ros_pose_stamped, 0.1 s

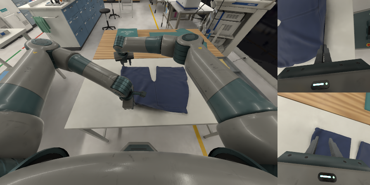R 767 100 920, 48 0 -88, 13 -99 8, 46. L 423 34 865, 21 -14 -97, -98 0 -21, 4. Base. Head 0 54. Camera 129 1 1413, 58 0 -82, 0 -100 0
right_pose: {position: {x: 0.7672, y: 0.1001, z: 0.9197}, orientation: {x: 0.966, y: 0.075, z: 0.247, w: 0.021}}
right_gripper: {position: 0.0459}
left_pose: {position: {x: 0.4233, y: 0.0345, z: 0.8646}, orientation: {x: -0.696, y: 0.707, z: -0.124, w: 0.024}}
left_gripper: {position: 0.0036}
base: {forward: 0.0000, left: 0.0000, turn_left: 0.000}
head: {pan: 0.000, tilt: 0.951}

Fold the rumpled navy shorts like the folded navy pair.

right_pose: {position: {x: 0.7906, y: 0.1338, z: 0.8962}, orientation: {x: 0.963, y: 0.028, z: 0.269, w: 0.008}}
left_pose: {position: {x: 0.4232, y: 0.0344, z: 0.8645}, orientation: {x: -0.696, y: 0.707, z: -0.124, w: 0.024}}
left_gripper: {position: 0.0055}
base: {forward: 0.0001, left: 0.0001, turn_left: 0.000}
